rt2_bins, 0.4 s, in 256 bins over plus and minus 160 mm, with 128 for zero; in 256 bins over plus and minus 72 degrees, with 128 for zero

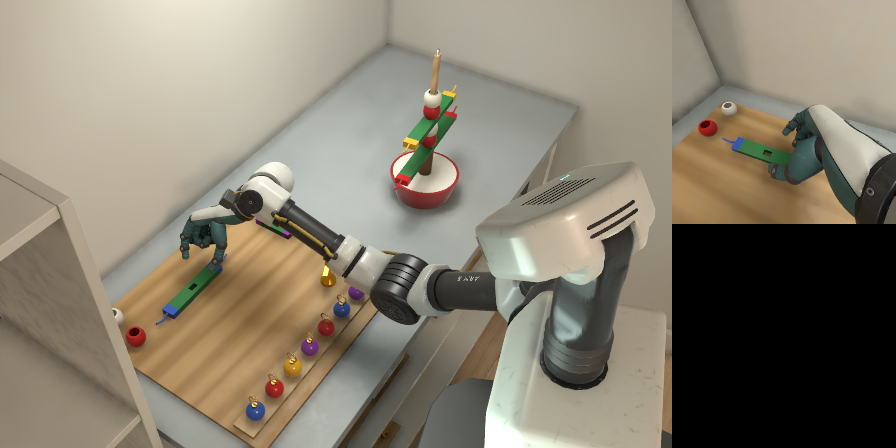R 699 -283 75, 10 52 -85, 98 -19 0, 33, tips 15 14 124, 15 80 126, 6 44 74, -10 40 66, -21 39 60. Base. Camera 121 476 1074, 25 -67 -70, -94 -35 0

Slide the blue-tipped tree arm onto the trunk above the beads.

0 129 134 123 128 128 128 183 128 131 128 128 125 128 128 128 128 128 128 128 128 128 128 128 128 128
